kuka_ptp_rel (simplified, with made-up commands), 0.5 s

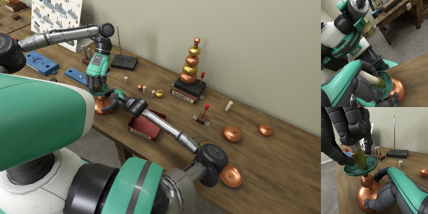R joints 63 37 -77 110 -130 29 -110, 459 108 34, -19 73 -66, 93 34 11, 58, tips 18 10 125, 24 81 125, 8 84 124, -10 41 60, -22 41 54. L joints 112 26 -101 75 131 -115 -130, 455 120 153, -1 0 -100, 100 -6 -1, 35, tips 15 -22 125, 24 -72 126, 6 -72 126, -10 -40 66, -21 -39 60. Torso joints 229. Base. Camera -10 -249 717, 61 12 -79, 27 -96 6

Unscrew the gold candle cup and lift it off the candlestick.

R: PTP_REL {A1 0.20, A2 -0.06, A3 0.11, A4 0.07, A5 0.07, A6 0.22, A7 0.04}
R: GRIP(54.6)
R: SET_thumb({thumb_x 0.0, thumb_y -1.2, thumb_z -0.5})
R: SET_middle({middle_x 0.1, middle_y 0.1, middle_z 0.7})
R: SET_ring({ring_x 0.0, ring_y 0.0, ring_z 1.0})
R: SET_little({little_x -0.1, little_y -1.0, little_z 1.0})
L: PTP_REL {A1 7.87, A2 -4.42, A3 -10.70, A4 1.42, A5 0.89, A6 0.60, A7 -17.55}
L: GRIP(34.6)
SET_torso({t1 -1.6})
